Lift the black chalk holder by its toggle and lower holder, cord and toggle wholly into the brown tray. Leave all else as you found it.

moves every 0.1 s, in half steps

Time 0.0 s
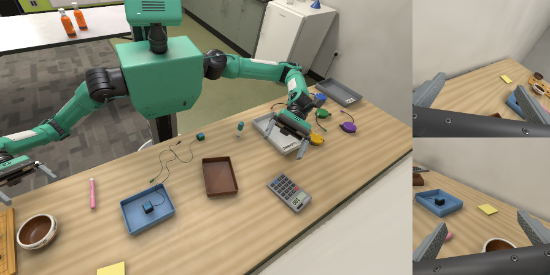C548 R379642318586513451459461418110e325687421 L564618348452514413414473543110e613632483

R500498502 L500498502
hold
R500496502 L500500502
R500492502e500494500 Le500496500
R500488502e500488500
R500486502e500486500 Le500490502
R500484502e500484500 Le500492502
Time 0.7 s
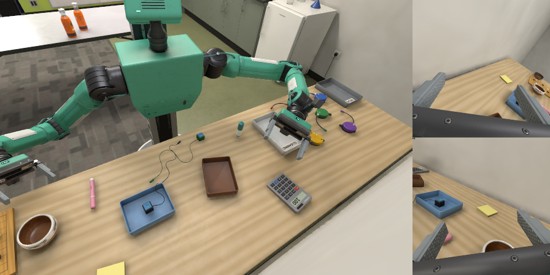C548 R379640318586513451459461418110e325685421 L564619348452514413414473543110e613630483

R500480502e500482498 Le500490502
R500476502e500478498 Le500486502
R500474502e500476500 Le500484502
R500472502e500472500 Le498482502
R500470502e500470500 Le498482502
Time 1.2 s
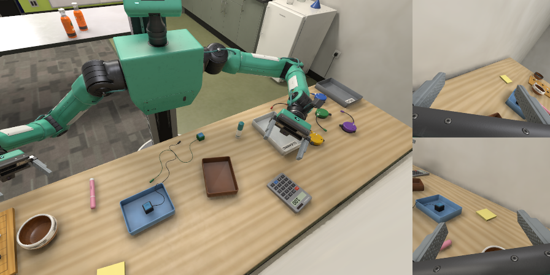C548 R379634318586513451459461418110e325679421 L564619348452514413414473543110e613626484

R500468502e500468500 Le498480502
R500464502e500466500 Le498478502
R500462502e500462500 L500500502e498478502
R500460502e500462500 Le498478502
R500460502e500460500 Le496478501
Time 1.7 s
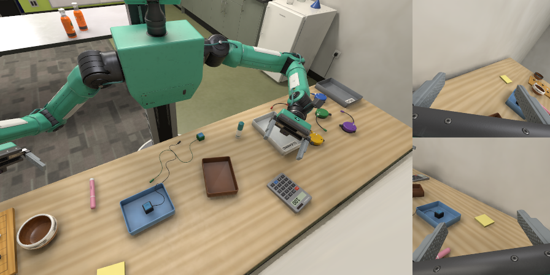C548 R379624318586513451459461418110e325670421 L564619348452514413414473543110e612621485

R500456502e500458500 Le496478501
R500454502e500456500 Le496478501
R500454502e500456498 Le496480501
R500454502e498456498 Le494480501
R500452502e498456498 Le494482499
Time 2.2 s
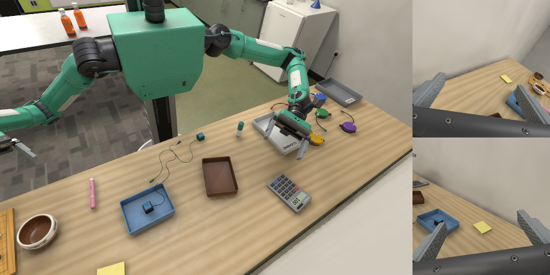C548 R380612318586513451459461418110e325658421 L564619348452514413414473543110e611615486

R499452504e498456498 Le494484499
R499452504e498456498 Le494484499
R498452502e497456495 Le492484501
R498452502e499456496 Le492486499
R500456502e500458498 L500498500e490488498
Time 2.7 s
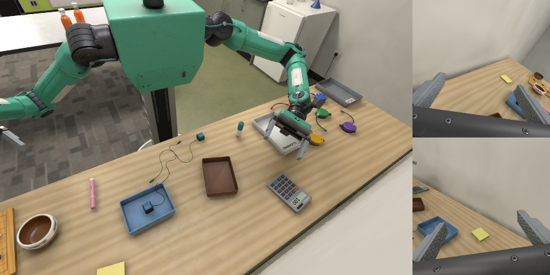C548 R379600318586513451459461418110e325646421 L564619348452514413414473543110e609610486

R500458502e500458500 Le490488500
R500458502e500458500 L500498502e490488500
R500456502e500458498 Le490488500
R500456502e500458498 Le488488500
R499456504e500458500 Le488488500
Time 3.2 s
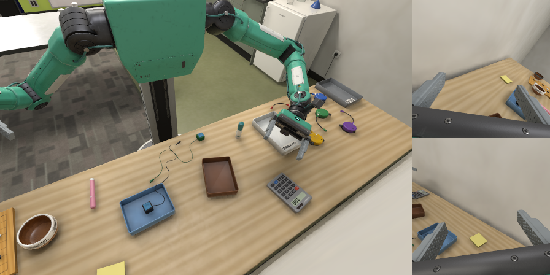C548 R379589318586513451459461418110e325635421 L564619347452514413414473543110e606607487

R499458504e500458500 Le488488500
R500460502e500460500 Le486488499
R500462502e502460500 Le486490499
R500462502e502460502 Le486488499
R500464502e502460502 L500498502e484488499
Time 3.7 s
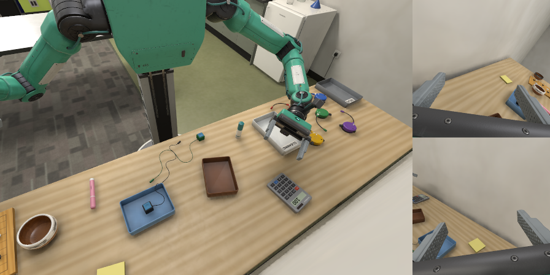C548 R379578318586513451459461418110e325624421 L564619347452514413414473543110e602604487

R500468502e502466502 Le486490499
R500470502e502470500 Le488492500
R500472502e500474498 Le490492500
R499474504e500476498 Le492492499
R499478504e498480500 L500496502e492494499
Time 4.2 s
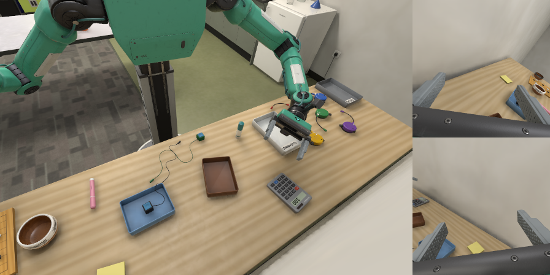C548 R379571318586513451459461418110e326616421 L564619347452514413414473543110e599601487

R500480502e498482498 Le494494499
R500482502e498484498
R500486502e500488498
R500490502e500492500
hold
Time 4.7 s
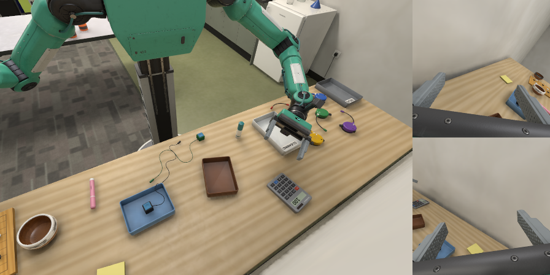C548 R379567318586513451459461418110e326613421 L565619347452515413414473543110e597600487

R499496504
hold
hold
L485500514500500500460
L467506526500500498460
L450512540503500496460
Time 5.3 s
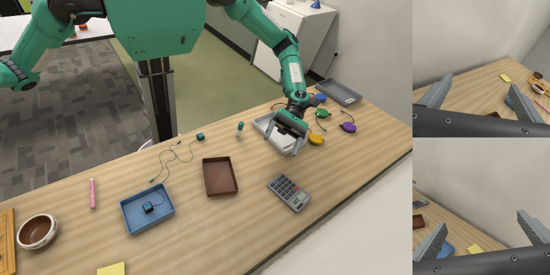C548 R379567318586513451459461418110e326613421 L561620350452515414414473543078e597599489

L441512546505502497460
L431516554505502495471
L424520557505502493500
L420524560508502491500
L420522558508504491500
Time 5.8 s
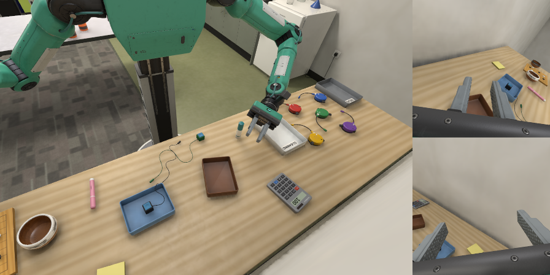C548 R379567318586513451459461418110e325612421 L542625364452522415413476543031e601591495

L425522555508504491500e538432468
L429522554510504490500e535436456
L429524556512502488500
L424532559515504486500
L422534561515504484500
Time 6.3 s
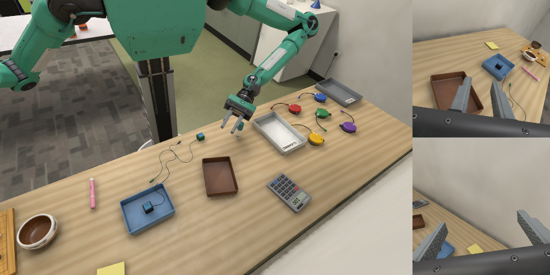C548 R379567318586513451459461418110e325612421 L522632378453535419412481543031e608577484

L422536559515506484500
L422538557517506483500
R502498502 L421538554520506481500
L421542552520506479500
L423546551520506479500
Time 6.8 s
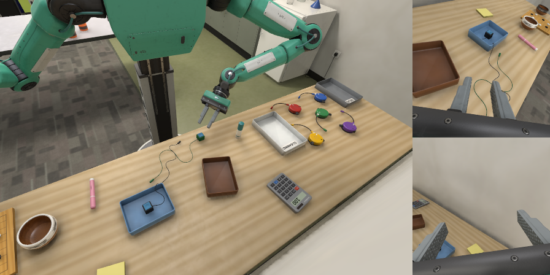C548 R379567318586513451459461418110e325612421 L501642393457555428411489544031e606584466

L424552547522506478500
L429556542525506476500
L440558529523504476500
L452556518520504479500
L466550508515504484500
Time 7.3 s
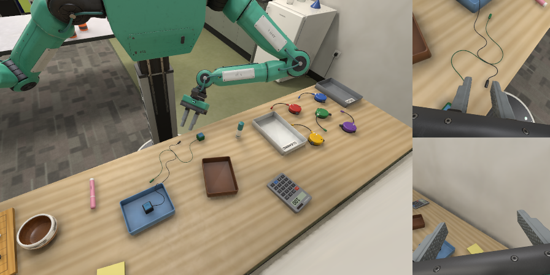C548 R379567318586513451459461418110e325612421 L484657401468576443412498547031e592599442

L480542500510502490500
L490526498505502495500
hold
hold
L502498502
hold
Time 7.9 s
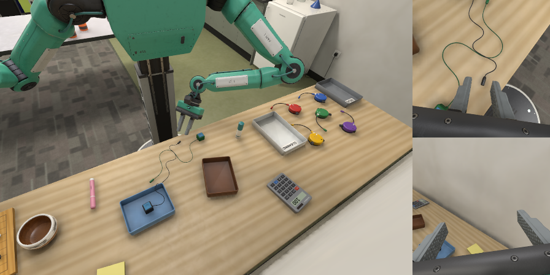C548 R379567318586513451459461418110e325612421 L481663401471580448413500549031e588602437

hold
L501498504
hold
hold
L496512499
L489528494
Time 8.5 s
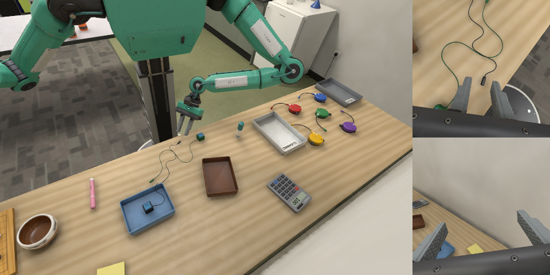C548 R379567318586513451459461418110e325612421 L480665401471580448413500549031e587603437

L483538491502502500500
L484540489
L487538492
L491530492
L493520493
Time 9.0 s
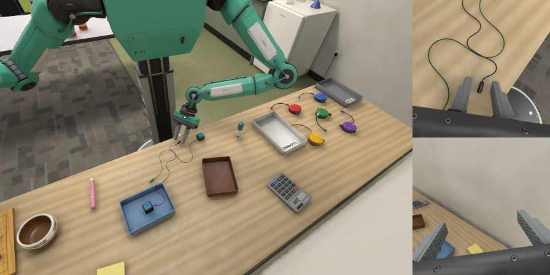C548 R379567318586513451459461418110e325612421 L476675398470580449413499549031e582607435

L495514495
hold
hold
L502498502
hold
L502500502500502498495
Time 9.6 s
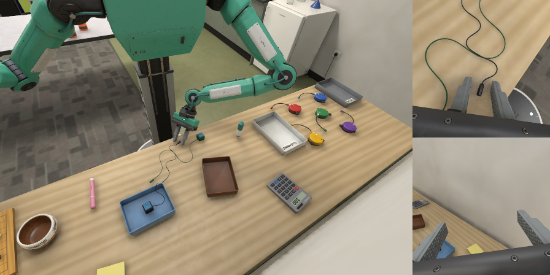C548 R379567318586513451459461418110e325612421 L476676397470581449413499549031e581608435

hold
L502500502500500500495
hold
L501500504500500500495
hold
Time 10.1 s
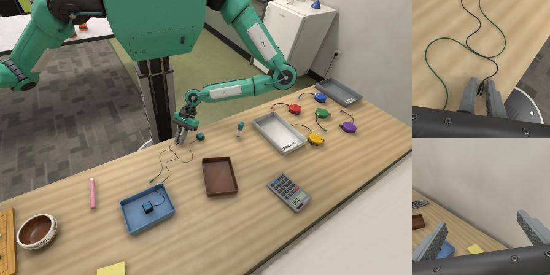C548 R379567318586513451459461418110e325612421 L476677397471581449413500550015e581608434

L502500502498500500495
hold
L502498502500500500497
hold
L500498502500500500497
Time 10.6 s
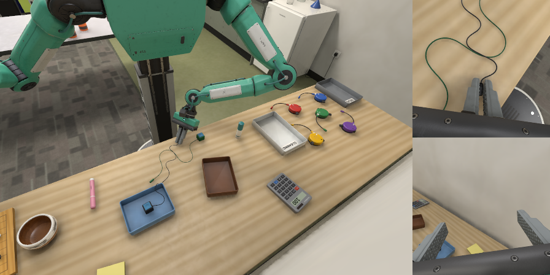C548 R379567318586513451459461418110e325612421 L476677397471581449413500550007e581608434

hold
hold
L500482500
L499462496
L497442485
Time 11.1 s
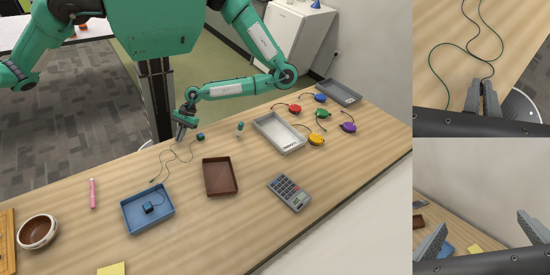C548 R379567318586513451459461418110e325612421 L476672396471581449413500550007e582607433

L491428472
L486420457498498502500
L482420444498496502500
L478422433496494501500
L475424426495494503500
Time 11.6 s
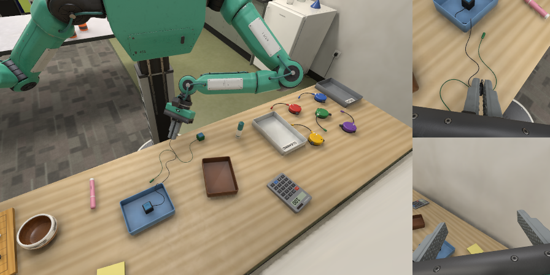C548 R379567318586513451459461418110e325612421 L471651381471579446412500547007e579598420

L475428424495494503500
L477432425494494501500
L475432424493494503500
L474432422493494503500
L476430422493494503500
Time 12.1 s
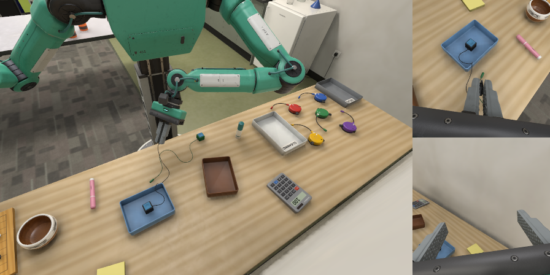C548 R379567318586513451459461418110e325613421 L464633360473576441409500542007e572589405

L476430422493494503500
L475430424495494503500
L475428426495494503500
L477424429493494503500
L478422431494494501500
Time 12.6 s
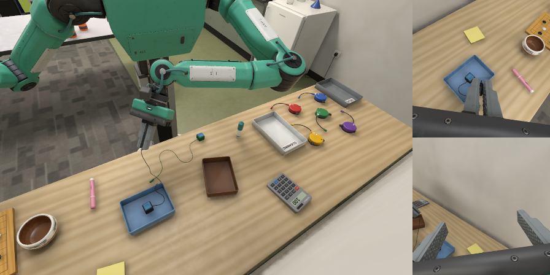C548 R379567318586513451459461418110e325613421 L458614339475573436407500537007e563578394

L479418435496494501500
L481416439495496503500e465458469
L482412444495496503500e467456471
L485408450496496501500e468452474
L488402457496496501500
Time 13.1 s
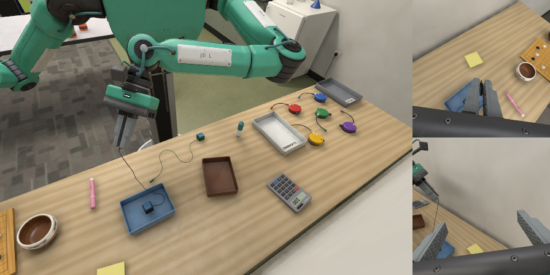C548 R379567318586513451459461418110e325612422 L452591323476570433406500533007e555565385

L488402465
L492404476
L495408485498498500500
L499422494
L500436498
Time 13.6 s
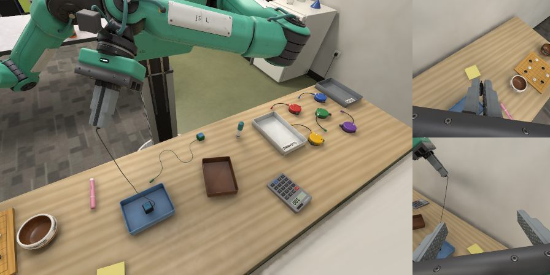C548 R379567318586513451459461418110e326612422 L451568317477569432405500531007e550551381

L502448500
L502458502
L502460502
L501462504
L501460504
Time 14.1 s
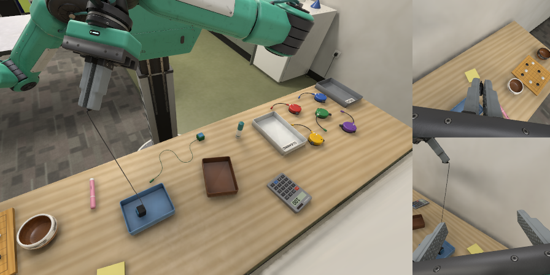C548 R379567318586513451459461418110e326612422 L451557317477569432405500531007e549544381

L503460505
L522456512
L547452523
L569448533e551492522
L581448537e562490530
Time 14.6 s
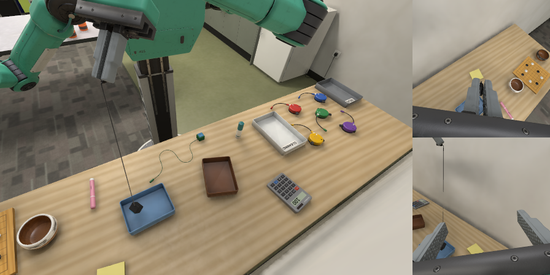C548 R379567318586513451459461418110e326612422 L461544321477569432405500532007e556539384

L586458540e570490537
L590466543e576500542
L594478544e575508546
L599488547e579512555
L601496549
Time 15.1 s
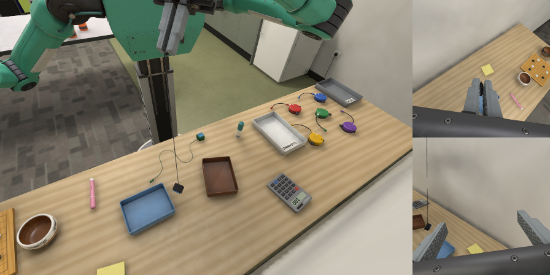C548 R379567318586513451459461418110e326612422 L486538333477569431405500532007e576539396

L602498552
L603500550
L601500549
L593500546
L588498543
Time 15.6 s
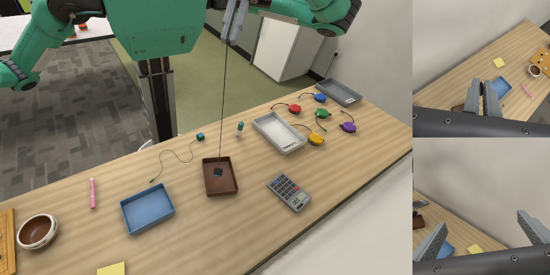C548 R379567318586513451459461418110e326612422 L512538345477569431405500532007e596544417

L575498536
L560500527
L534498516
hold
hold
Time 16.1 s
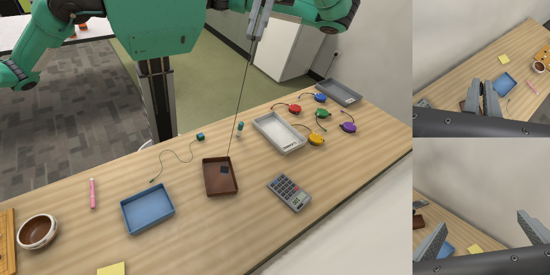C548 R379567318586513451459461418110e326612422 L523538350477569432405500532007e603546429

hold
hold
hold
hold
hold
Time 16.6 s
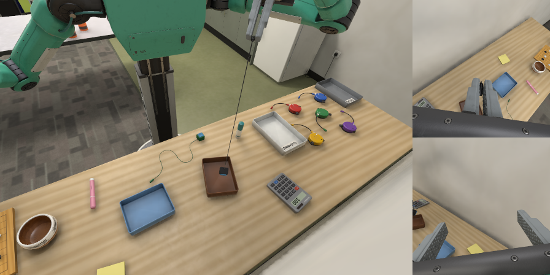C548 R379567318586513451459461418110e326612422 L523538350477569432405500531007e603546429

hold
hold
hold
hold
hold
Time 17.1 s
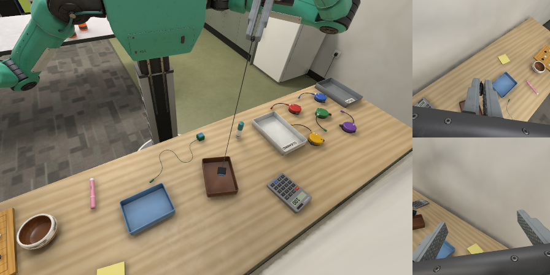C548 R379567318586513451459461418110e326612422 L522538349477569432405500531007e603546429

hold
hold
hold
hold
hold
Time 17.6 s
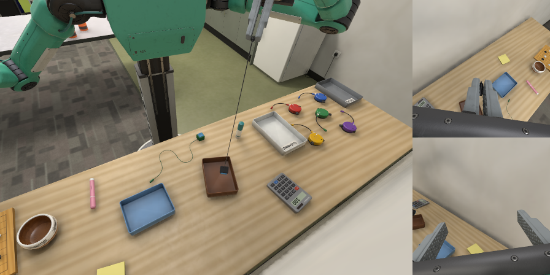C548 R379567318586513451459461418110e326612422 L522538349477569432405500532007e603546429

hold
hold
L501514504
L501532504
L501546504
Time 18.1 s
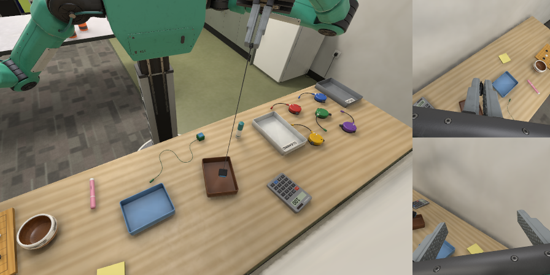C548 R379567318586513451459461418110e326612422 L522543350477569432405500531007e604548430

L501552504
L501552506
L500548512
L498546522
L496546532502502500500
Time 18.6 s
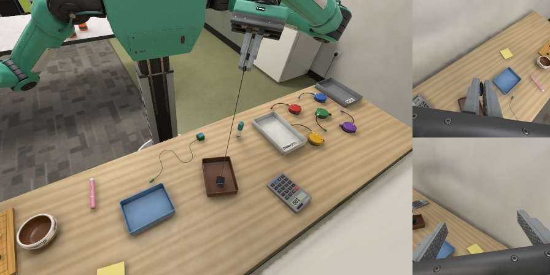C548 R379567318586513451459461418110e326612422 L522557352477569432405500532007e605556435

L497546538
L497550538502500498500
L496560530
L496572520502500498500
L500584510504500499500
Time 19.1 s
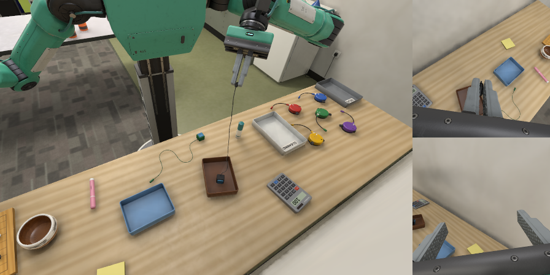C548 R379567318586513451459461418110e326612422 L521573359478571433405500532007e607564442

L501594504504500499500
L502598502504500499500
L499598504504500499500
L499598504504500499500
L502598502504500499500
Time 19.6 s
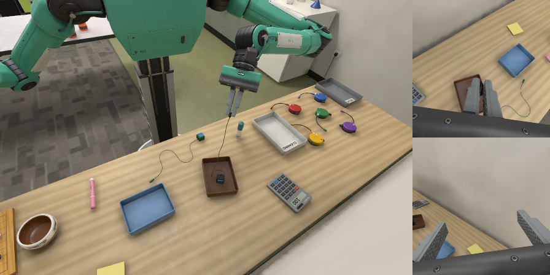C548 R379567318586513451459461418110e326612422 L521600359478574437405500532007e606576449

L502598502504500499500
L502600502504500499500
L500598502504500499500
L500598502504500499500
L500598502
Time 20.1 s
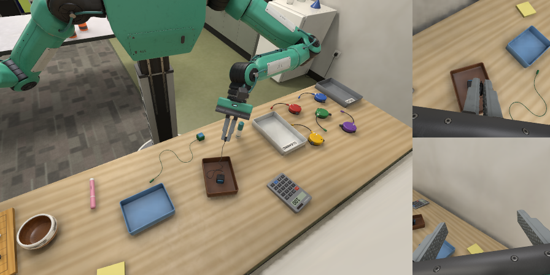C548 R379567318586513451459461418110e326612422 L521628359479577440405500532007e602587453

L501598504502500498500
L501598504502500498500
L499598504502500498500
L497598508e477546514
L494596513
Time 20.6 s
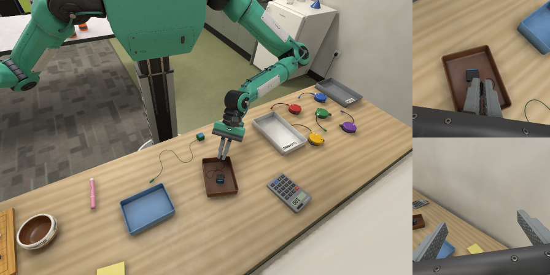C548 R379567318586513451459461418110e326612421 L520655360480579442405500532007e597598457

L493588515500498500500
L496574511
L497562508
L499552506500500500500
L499538504
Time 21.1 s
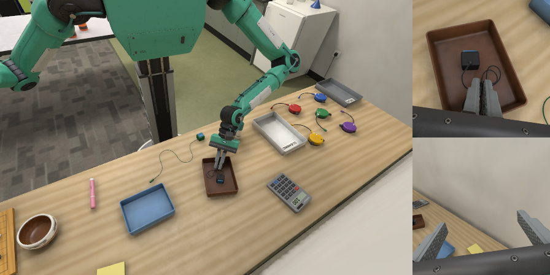C548 R379567318586513451459461418110e325612421 L519673362480579442405500532007e592606459

L500526502
L500512502
hold
L502498502
hold
L502498502500500500508
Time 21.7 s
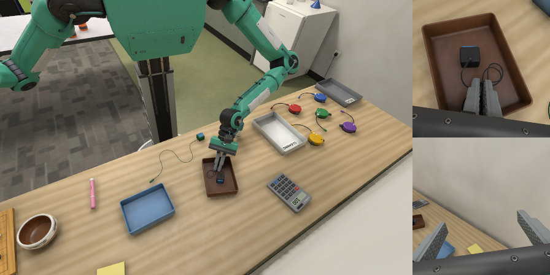C548 R379567318586513451459461418110e325612421 L519675362480579442405500532009e591608459

hold
hold
hold
L502496502
L502482502
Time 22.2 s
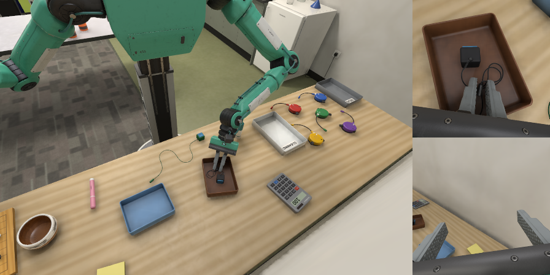C548 R379567318586513451459461418110e325612421 L519675362480579442405500532015e591607459

L501464504
L502442511
L505424519
L511414530496500501500e527466527
L515414541493500503500
